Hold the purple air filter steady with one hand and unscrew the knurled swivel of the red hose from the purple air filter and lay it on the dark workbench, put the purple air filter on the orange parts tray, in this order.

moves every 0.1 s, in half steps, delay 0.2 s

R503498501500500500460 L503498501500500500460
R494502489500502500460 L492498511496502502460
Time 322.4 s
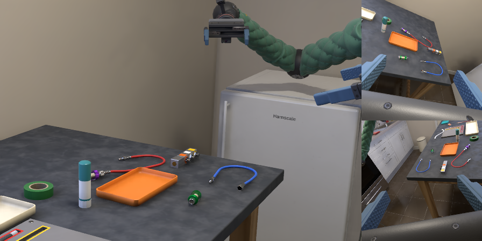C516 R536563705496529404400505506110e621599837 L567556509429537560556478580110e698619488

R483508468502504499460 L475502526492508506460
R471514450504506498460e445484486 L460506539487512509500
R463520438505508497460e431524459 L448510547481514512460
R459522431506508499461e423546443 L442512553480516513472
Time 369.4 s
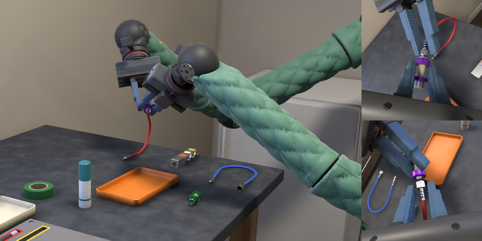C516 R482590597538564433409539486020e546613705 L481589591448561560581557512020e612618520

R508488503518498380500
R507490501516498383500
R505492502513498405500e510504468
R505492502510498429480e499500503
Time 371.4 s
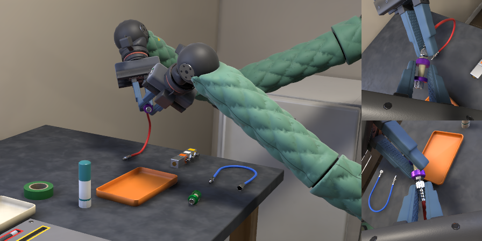C516 R481591597510570429401499485012e542608731 L481589591449561561581557511020e612618520

R494490501482500618500e554572555
R496488502481500618500e563580546
R498488501480500621500e572590534
R501488502482500620500e578594516
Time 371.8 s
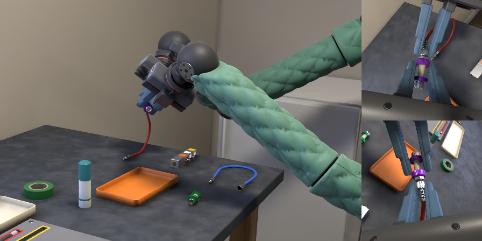C516 R479590597457546422435424491012e553623743 L481589591449561561582557511020e612618520

R505488502486500607500e578594486
R507492501489500583510e572584465
R505494502492500549508e545552465
R505496502495500521500
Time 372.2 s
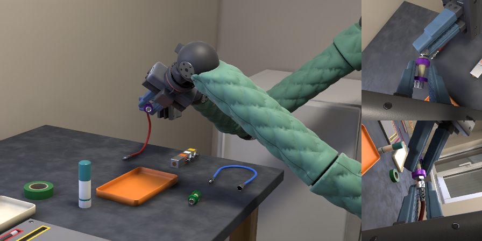C516 R478588597441492420511401502012e570643742 L481589591449562560582557511021e612618520

hold
hold
R497500504502500483500e490494494
R498500501506500459500
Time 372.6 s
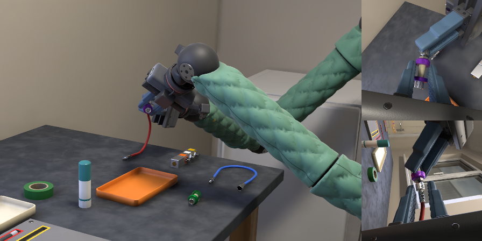C516 R479588597443480420526404505020e573646740 L481589591449561561581557512020e612618520

R500500500509498432500
R503502501513498412500
R504504503516498397500
R505506502517498390500
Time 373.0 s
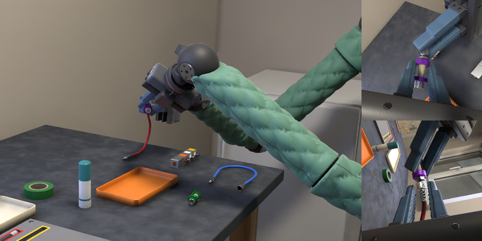C516 R478588597441506419490401500020e567641738 L481589591448561560581557512020e612618520

R506504503519498382500e428422436
R511504503520498379500
R511500503520498379500
R512498505518498380500e452434408
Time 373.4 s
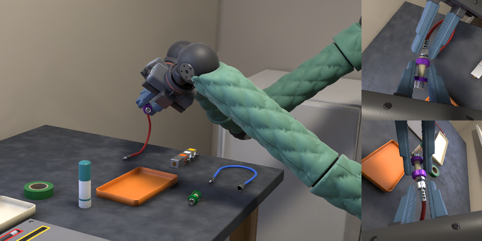C516 R479590597463550422428432491020e556630730 L481589591448561560581557512020e612618520

R512496505517498378500e466444400
R513496502517496378500e476448398
R513492502518496380500e483452403
R513492502519498382500e493464409
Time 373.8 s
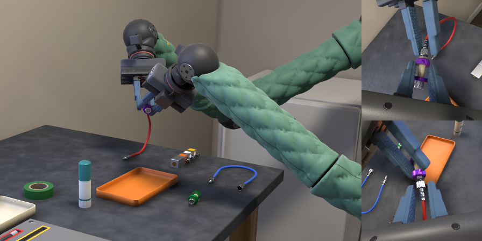C516 R481591598521569430402514485020e547617713 L481589591448561560581557512020e612618520

R509490504518498382500e503476415
R508490503517498378500e512490419
R507490501516498392500e514502445
R505492502513498412500e505504484
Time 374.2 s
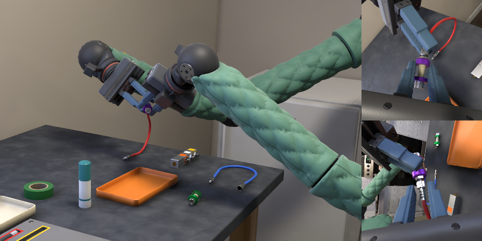C516 R483589598575527439460591492020e547611692 L481589591448561560581557512020e612618520

R502492504508500442480e496498509
R500496504505500470500e492488506
R501496502
hold
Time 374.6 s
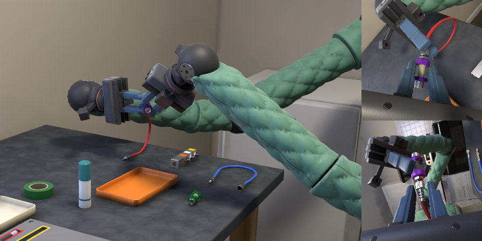C516 R483588598580487441516599501020e549615693 L481589591448561560581557512020e612618520

hold
hold
R502498504498502510500e486474498
R504498503494502532500e469452523
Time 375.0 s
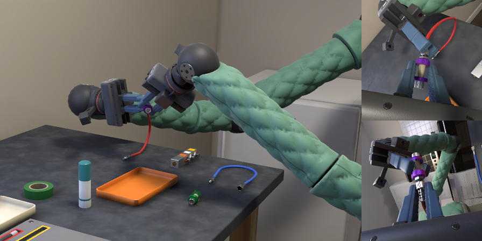C516 R483588598580487441517598501012e548614693 L481589591448561560581557512020e612618520

R504500503491502561500e456432541
R502504504487502592500
R499506503483502610500
R498504501482502620500
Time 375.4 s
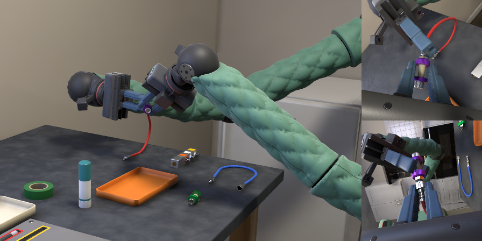C516 R483589598578516440476597495012e542606703 L481589591449560561581557512020e612618520

R496504502483500622500
R495502503482500618500
R492500502482500616500e509520574
R492498502482500613500e519534571
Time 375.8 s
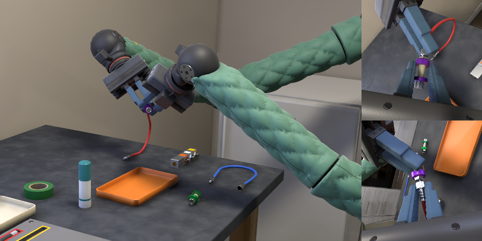C516 R482590598540564434410542486012e539603720 L481589591449560561581557511020e612618520

R494496501483500606500e530550557
R494494501482500609500e540564556
R494492501481500614500
R495490503481500618500
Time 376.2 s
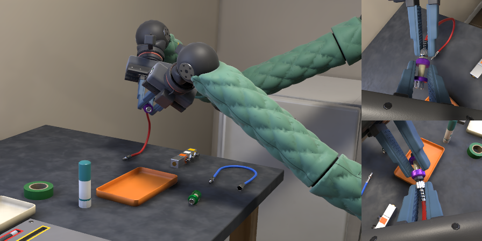C516 R480591597483565426409461487012e545612736 L481589591449561561582557511020e612618520

R496488502482500620500e565582543
R498488501482500620500e575594522
R503488501482500616500e580598499
R505490502485500596500e576594474
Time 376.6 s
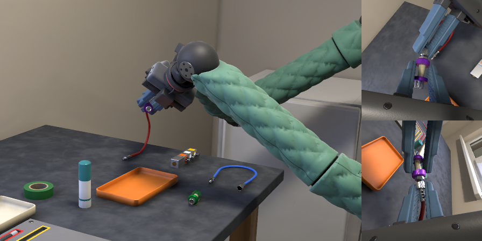C516 R478589597443519420472404497012e559629746 L481589591449561560582557511021e612618520

R505492502491500568500e561572461
R504494500494500537500e533540469
hold
R504496503498500501500
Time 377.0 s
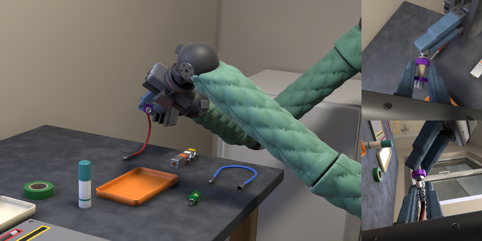C516 R478588597443481420525403504012e572645741 L481589591449561560581557511020e612618520

hold
hold
R501496502500500500500
hold
hold
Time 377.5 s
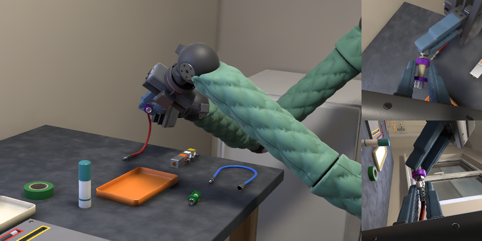C516 R479588597443481420527404504012e573646740 L481589591449561561581557511020e612618520

hold
R502498504499500498510
R502498504499500498508
hold
hold
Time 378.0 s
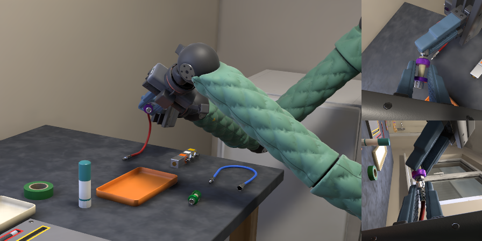C516 R479588597443481420527404503012e573646740 L481589591449561561581557511020e612618520

R501498502498500496500
R501498502500498478500e491494491
R500500500503498453500
R498502501509498427500
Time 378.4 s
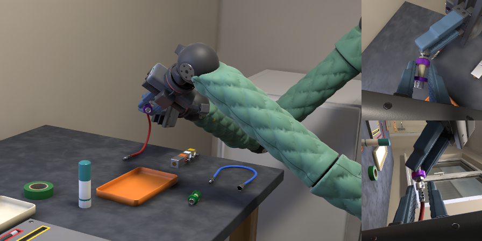C516 R479588597442482420525403504020e573646739 L481589591448561560581557512020e612618520

R503504501514498409500
R504502503516498392500
R505506502518498384500
R508504503519498382500
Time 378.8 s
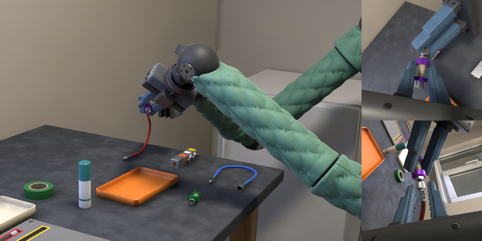C516 R478589597443514419479402498020e567641737 L481589591448561560581557512020e612618520

R511502503520498379500e435422423
R512500505519498377500e446430411
R513498504519498377500e455434406
R513496502519498382500e466440405
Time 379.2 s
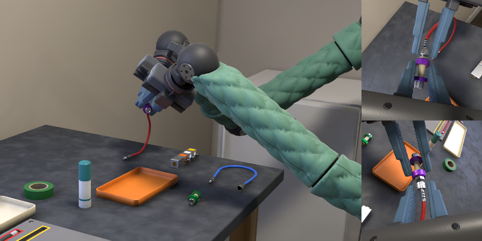C516 R480591597486565425408464487020e550622721 L481589591448561560581557512020e612618520

R511494503518496382500e477448404
R511494503518498382500e487458405
R511492503518498382500e496468410
R510488502518498382500e504478417
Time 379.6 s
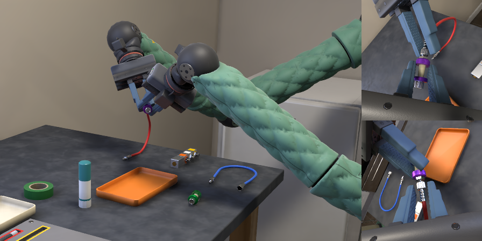C516 R482590598547559435415551486020e545612703 L481589591448561560581557512020e612618520

R508490503517498381500e513492426
R506490503516498392500e513502452
R504492503512498419500e504502491
R502492504508500446480e494496510
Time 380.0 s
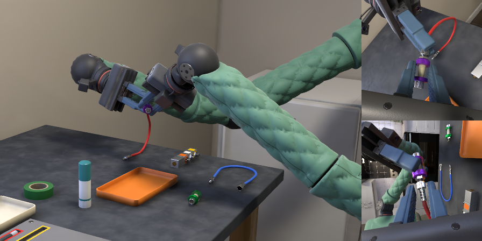C516 R483589598580510441485599496020e548613690 L481589591448561560581557512020e612618520

R500494504503500476500
hold
hold
R503498501
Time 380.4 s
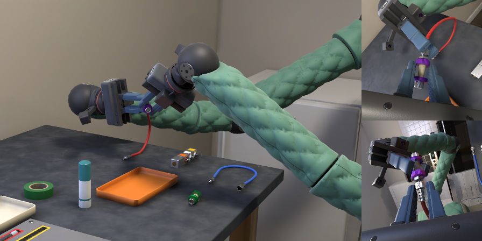C516 R483588598580487441517599501012e549615693 L481589591448561560581557512020e612618520

hold
R502498504498502513500e481472503 L502496504
R504498503494502537500e464446530
R504500503491502568500e452428546
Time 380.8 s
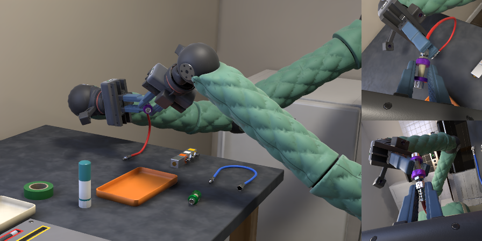C516 R483588598580487441516599501012e548614694 L481589591448561560581557512020e612618520

R502502504486502598500
R499506503483502615500 L502496504
R496504502482500620500
R495504503482500618500
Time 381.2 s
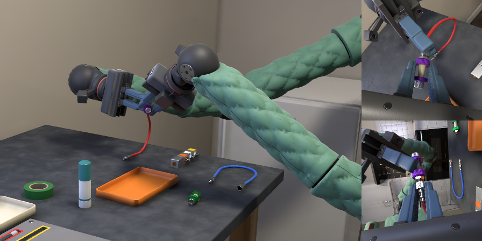C516 R483589598575527439461592493012e540604708 L481589591449560561581557512020e612619520

R494502501482502620500e503512575
R492500502482502618500
R494498501484500608500
R494496501482500604500e532552553
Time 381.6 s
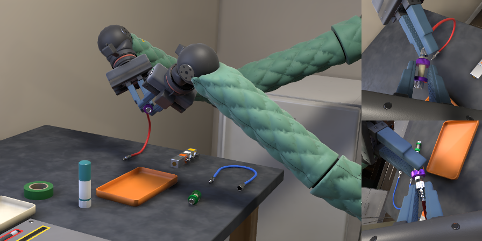C516 R481591598528568432404526486012e540605726 L481589591449560561581557511020e612618520

R494494501482500609500e546572548
R494492501483500615500
R496490502481500618500
R498488501481498618500e567586537
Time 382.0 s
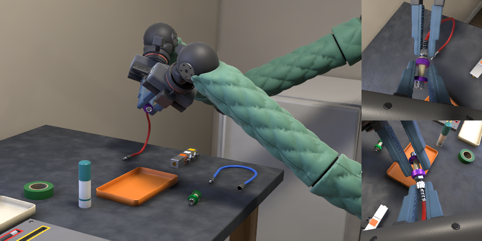C516 R480591597480563425411457487012e546613736 L481589591449561561582557511020e612618520

R499488503482500620500
R503488501483500615500e580598494
R504490500488500590500e573586471
R507494501492500563510e557566461
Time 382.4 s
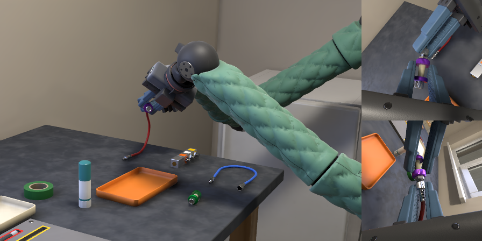C516 R478588598441508420487401500012e564636745 L481589591449562560582557511021e612618520

R505496502493500531508
hold
hold
R499498503501500493500
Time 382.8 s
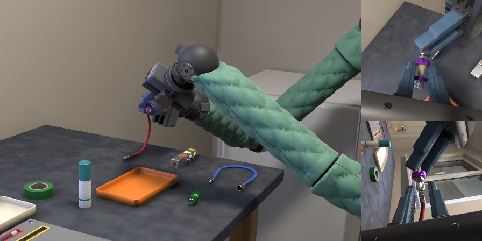C516 R479587597443480420526404505020e573646740 L481589591449561561581557512020e612618520

R499500503505500470500e486490491
R499500503509500443500
R500502500512498415500
R503504501515498400500
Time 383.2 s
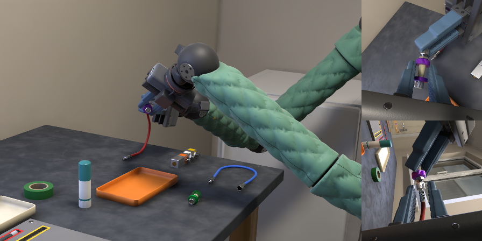C516 R478588598441491420511401503020e571644739 L481589591448561560581557512020e612618520

R505506502518498387500
R508506503518498382500
R510502502518498380500e432422430
R511502503519498382500e441426418
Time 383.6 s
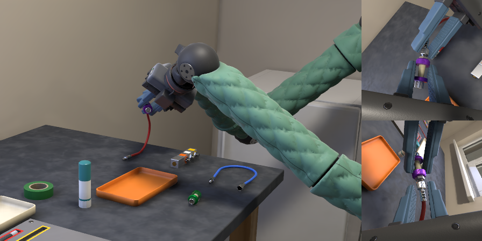C516 R479590597455541421440420493020e557631732 L481589591448561560581557512020e612618520

R513498502520496379500e450430409
R512496505518496380500e460438406
R512496505519498382500e472446404
R512494505519498382500e481454404
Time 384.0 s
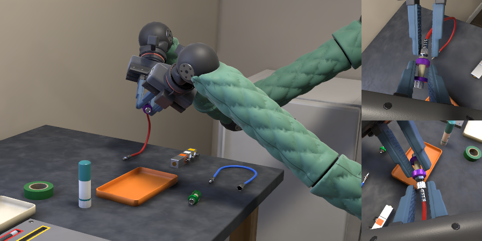C516 R481591597509569428401497485020e547617715 L481589591448561560581557512020e612618520

R513492502518498380500e491462405
R510490502517498378500e500472410
R508488503517498381500e509486418
R507490501517498385500e515500434
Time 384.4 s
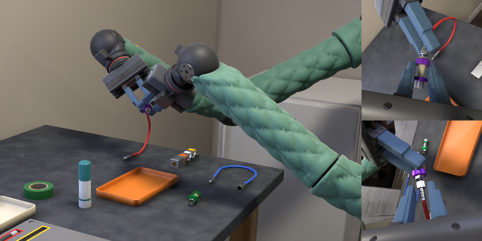C516 R482590598564544438436576489020e545611697 L481589591448561560581557512020e612618520

R505492502514498407500e509504470
R504492503511498431480e500500504
R500492504506500463500e492490511
hold
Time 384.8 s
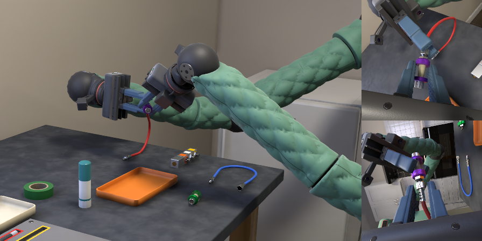C516 R483588598581499441501600498020e548613690 L481589591448561560581557512020e612618520

hold
hold
hold
R502498504499500503500
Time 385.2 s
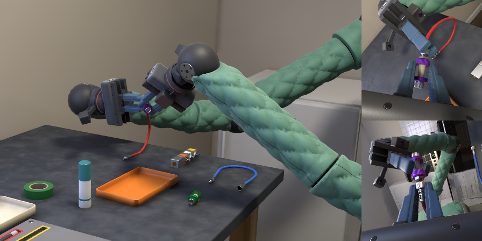C516 R483588598580487441517599501012e548614693 L481589591448561560581557512020e612618520

R502498504497502524500e473458514
R504500503493502551500e458434540
R502502504487502583500
R502504504484502608500
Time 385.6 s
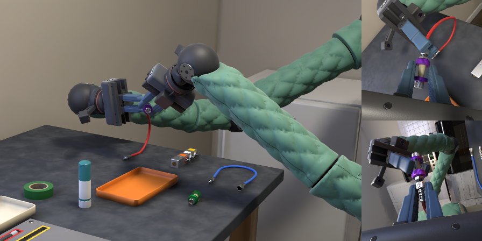C516 R483588598580492441510599500012e547613695 L481589591449561560581557512020e612618520

R499504503482502618500
R496504502482500618500
R495504503482500618500
R492502502482500618500
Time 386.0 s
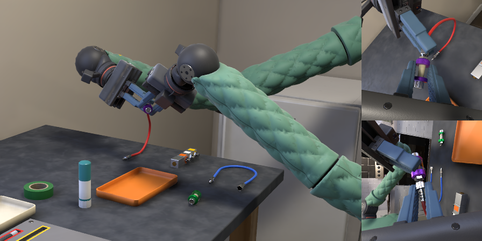C516 R483590598562547437433573489012e539603714 L481589591449560561581557512020e612618520

R492498502481500611500
R494496501482500604500e525544561
R494494501483500610500e539564552
R494494501482500616500
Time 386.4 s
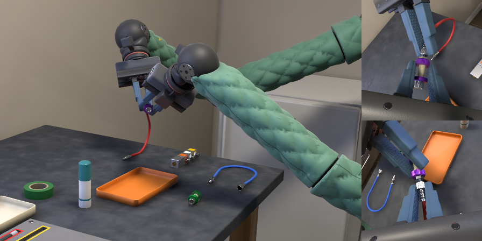C516 R481591598509570429401497485012e542607732 L481589591449561561581557511020e612618520

R494490501482500616500
R496490502481500618500e561580547
R499488503482500618500e570590526
R501488502482500620500
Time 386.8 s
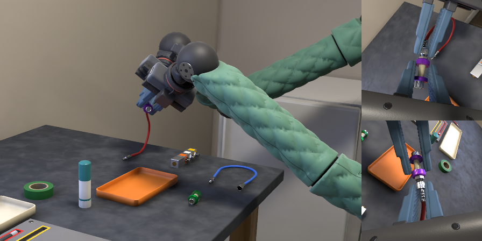C516 R479590597461549422430429490012e550618742 L481589591449561561582557511020e612618520

R504488500485500605500e580596481
R507490501489500578500e569584459
R507494501493500547500e544554463
R505496502496500518500
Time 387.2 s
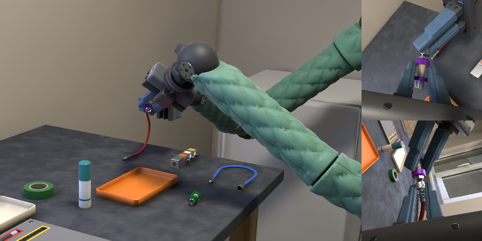C516 R478588598441491420512401503012e570642743 L481589591449562560582557511021e612618520

hold
hold
R502496504500500500500
hold
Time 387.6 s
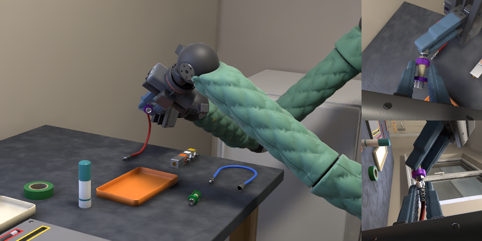C516 R479588598443481420526404504012e572645741 L481589591449561561581557511020e612618520

hold
hold
R501498502497500499510
R503496501497500499508
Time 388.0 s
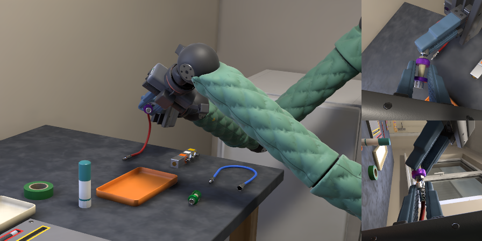C516 R479588598443481420527404503012e572645741 L481589591449561561581557511020e612618520

hold
hold
R500500504499498494500
R499500503501498472500e488490495
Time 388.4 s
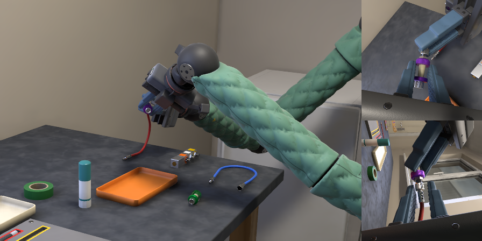C516 R479587597443481420527404504020e573646740 L481589591449561560581557512020e612618520

R499500503504498448500
R502502499511498422500
R503504501516498401500
R505506502518498387500
